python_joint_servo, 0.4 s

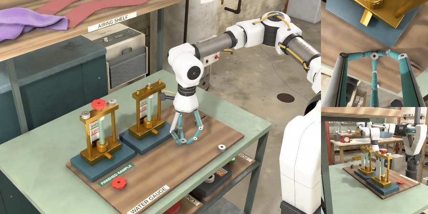R joints 102 28 -103 100 -83 80 -19, 472 -16 24, 0 0 -100, 0 -100 0, 20, tips 0 -17 199, 14 9 199, -14 8 199. Torso joints 335. Base. Camera -220 805 889, 58 -59 -56, -70 -71 2
arm.servo_j([1.786, 0.491, -1.804, 1.754, -1.456, 1.394, -0.331])
arm.gripper.move(0.020)
arm.move_thumb(0.000, -0.017, 0.199)
arm.move_index(0.014, 0.009, 0.199)
arm.move_middle(-0.014, 0.008, 0.199)
torso.move(0.335)
base.move(0.000, 0.000, 0.000)

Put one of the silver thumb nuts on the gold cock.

arm.servo_j([1.832, 0.495, -1.779, 1.751, -1.406, 1.435, -0.486])
arm.gripper.move(0.006)
arm.move_thumb(0.000, -0.006, 0.195)
arm.move_index(-0.001, -0.001, 0.193)
arm.move_middle(0.001, 0.000, 0.194)
